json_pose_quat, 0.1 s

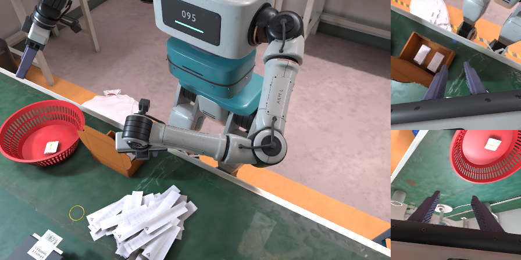R 460 -406 256, 48 -38 -79, 67 74 5, 78. L 399 25 95, -31 -33 -89, -68 74 -4, 40. Base. Camera 797 526 881, -53 -41 -74, -61 79 -1
{"right": {"position": [0.460, -0.406, 0.256], "rotation": [0.310, 0.347, 0.880, -0.095], "gripper": 0.078}, "left": {"position": [0.399, 0.025, 0.095], "rotation": [0.212, 0.349, -0.907, 0.103], "gripper": 0.040}, "base": [0.000, 0.000, 0.000]}

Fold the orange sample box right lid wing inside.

{"right": {"position": [0.464, -0.361, 0.233], "rotation": [0.222, 0.432, 0.872, -0.056], "gripper": 0.038}, "left": {"position": [0.399, 0.046, 0.086], "rotation": [0.275, 0.436, -0.841, 0.165], "gripper": 0.080}}
